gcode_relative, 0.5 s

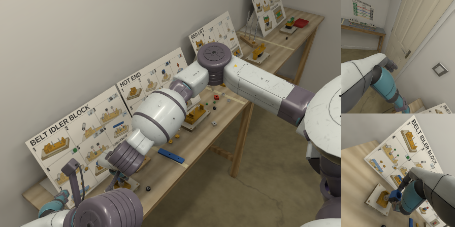R 753 -31 112, -8 -33 -94, 97 -25 0, 20, tips 22 30 153, 22 86 155, 8 56 79. L 697 343 424, 66 -44 -61, -42 -89 19, 119, tips 21 13 152, 30 -130 154, 6 -130 154. Base. Camera 294 543 1017, 31 -69 -65, -91 -41 0

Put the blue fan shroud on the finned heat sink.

T1 G91 G1 X-1.8 Y4.2 Z-11.5 A-0.4 B-0.2 C0.0 S4.4
